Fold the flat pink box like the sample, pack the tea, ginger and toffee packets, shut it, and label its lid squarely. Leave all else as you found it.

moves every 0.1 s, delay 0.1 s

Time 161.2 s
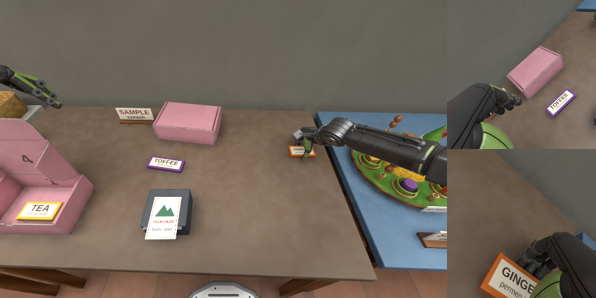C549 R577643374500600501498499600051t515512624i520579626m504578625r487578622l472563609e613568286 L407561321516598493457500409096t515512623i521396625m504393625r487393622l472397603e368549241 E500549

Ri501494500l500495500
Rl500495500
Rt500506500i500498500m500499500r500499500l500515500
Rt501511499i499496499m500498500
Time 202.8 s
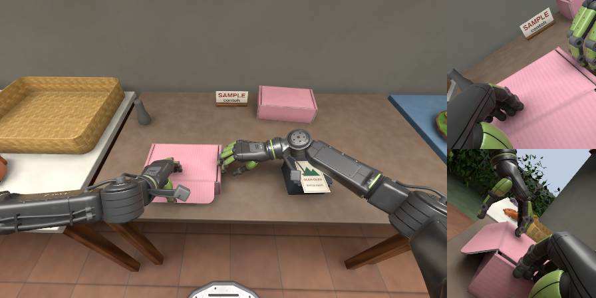C549 R507628339446584500416446500027t515524625i521563624m504570625r488570622l473572609e599594284 L466626325513598518501518402080t514500624i521406625m504405625r487405621l473405607e385578275 E500549

R500501498m500500501 L500503497498500500500
R501504497500500498500i500503500 L501508496496500499500m500506500
R501505497 L501510496495500499500
Lm500508501
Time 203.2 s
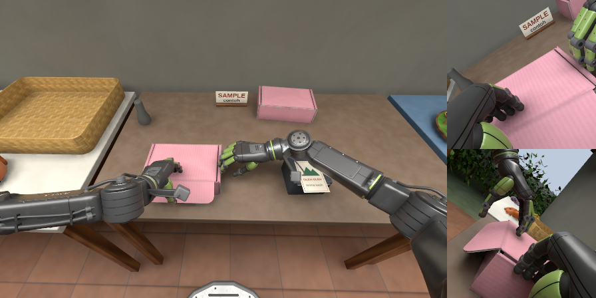C549 R507629339447585500415447500030t515524625i521569625m504569625r488570622l473572609e600594284 L466626325514598517502517401081t514500624i521406626m504403624r487405621l473405607e385578275 E500549

Rm500502501 Lm500510502
hold
L500509497m500511502
R505492498t500504499i500499500m499500500r500497500l500497500 L498500498494501500500t501489500i500511500m501516501r500512500l500510502
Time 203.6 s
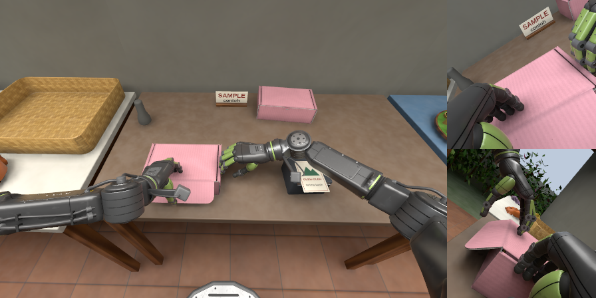C549 R507629339447585500415447500030t515524625i521570625m504568625r488570622l473572609e600594284 L466626325514598517502517402081t514500624i521406626m503403624r487405621l473405607e385578275 E500549

R514478497t501508499i500497500m500499500 L494483498491502500500m501514501l500511502
R525472498502504501500t501512498i500495499m500496499 L491473501491505499500t500489500i500510500r500512500l500512501
R532479498503508502500t501510498i500495499 L490472503494509499500t500490500i500511500m500512500r500512500l499513500
R536489499504512503500t499496501i500500501m500499500e529492473 L491480504497511499500t500490500i500512500m499512500r500512500l499511500
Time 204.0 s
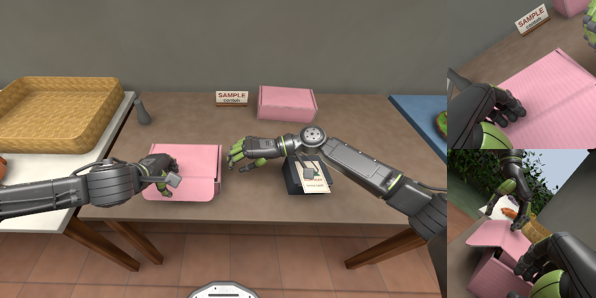C549 R517621338446584505416446504016t516535623i521565624m504566625r488567622l473570609e609590278 L463617324515599506494507400054t515487625i521420626m505418625r487420622l473420609e381570272 E500549

R537496501504515505500i500502501e527495469 L493489505499511499500t500491500i500507500m499512500r500505500l500506500
R539499503505517505500 L493495506500510499500t500496500i500505500m500505500r500504500l500502500
R539501504505517505500 L493496506500510499500t500497500m500503500l500501500
R538500504505517505500 L492496506500511500500t500500499r500503500
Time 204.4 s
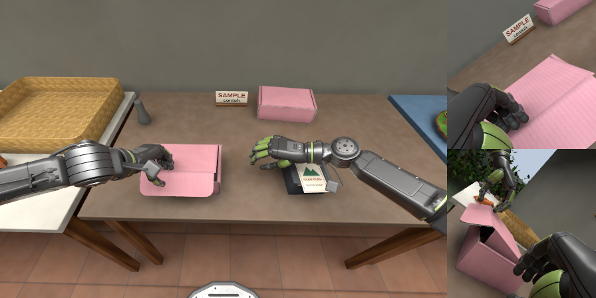C549 R534620340444579525423439519024t515528624i521567625m504566625r488567622l473570609e620588264 L460614327517598502478506403036t515480625i521429626m504429625r487428622l472427609e377565268 E500549

R538500504505517505500t500499500 L490496507502514500500t500493499i500505499m500503500
R538500503505516505500 L487495509503516500500t501487497i499508498m500504499
R537500503505516505500e505509467 L486494509503516501500t501484497i499509498m500505499
R536500504505517505500e499516466 L487494509503516501500t500503501i500496501m500498500
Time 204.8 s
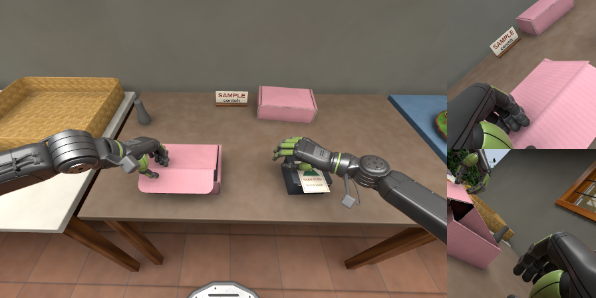C549 R551620343446572544435431533024t515527624i521567625m504566625r488567622l473570609e624590249 L455612331517599502457509410018t516468622i521437624m504433625r487430622l472427609e374562264 E500549

R537500504505517505500e493521466 L487494510503516501500
R537500504505517505500e488524468 L487495511502517502500t499510502i501492501m500497501
R538501505505517505500e483527470 L487495511500518502500t499506501i500498500
R538501505505517505500e479528473 L487495510500518501500
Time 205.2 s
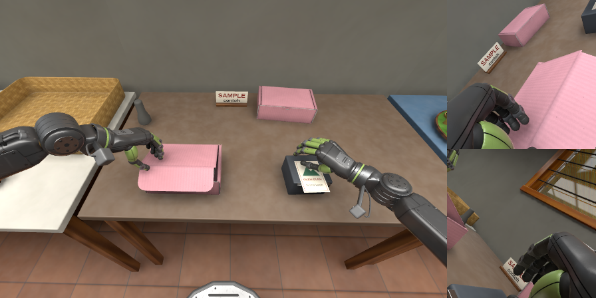C549 R568620346455564562450424542025t515527624i521567625m504566625r488567622l473570609e619600235 L449610336515599499435509424032t516477624i521429625m504430625r487430622l472427609e374560264 E500549

R537500505505517504500e479525478 L488494510500518501500
R537500504505517504500e480521482 L488494510500518501500t499501500
R537500505505517505500e480518486 L487494511500518501500t498499500
R537500505505517505500e478518490 L487494510500519501500t498499500
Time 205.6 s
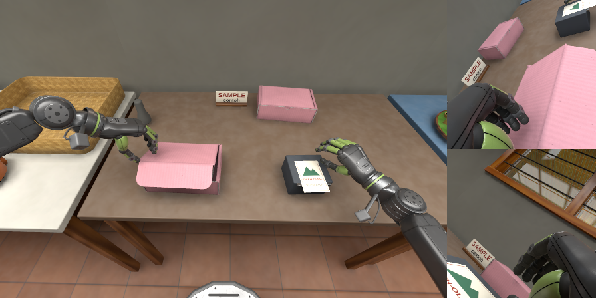C549 R585620348468556576468418547025t515527624i521567625m504566625r488567622l473570609e610610227 L443607341514599495418509444034t515478625i521430625m504430626r487430622l472427609e376560269 E500549

R537499505506517505500e477518493 L488494510500519501500t500498500
R537500505506517504500e476518497 L488494510500518501500
R537499505505517504500e474519501 L488494510500518501500
R537499505505518505500e470520506 L488494510499518502500
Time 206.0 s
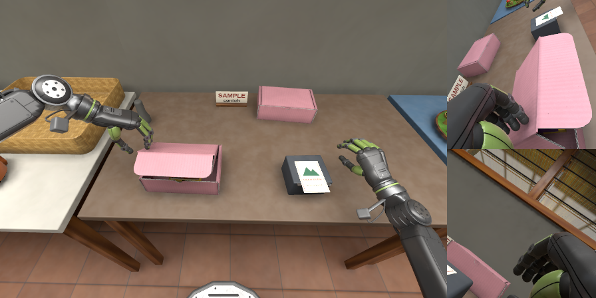C549 R602620351485548587486412546025t515527624i521567625m504566625r488567622l473570609e600618225 L438605345511599491405508469032t515477625i521430625m504430626r487430622l472427609e381561276 E500549

R537499505505518505500e470519510 L488494510499518502500
R528499503504513504500e478513510 L488493510500518501500
R513500501502506502500e490505505 L488493510500518501500
L491494507500514501500
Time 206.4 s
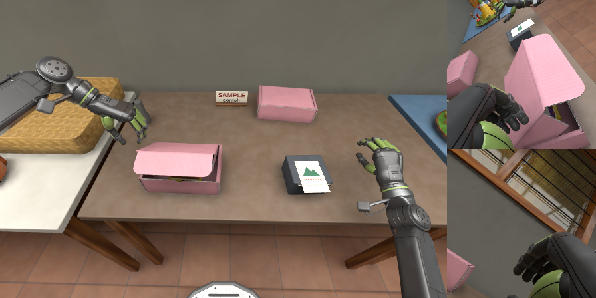C549 R614620352499543590499410543025t515527624i521567625m504566625r488567622l473570609e591623228 L433602349507599488400507496032t515477625i521430625m504430626r487430622l472427609e389560286 E500549

L496497502
L498499499
L499499499
hold
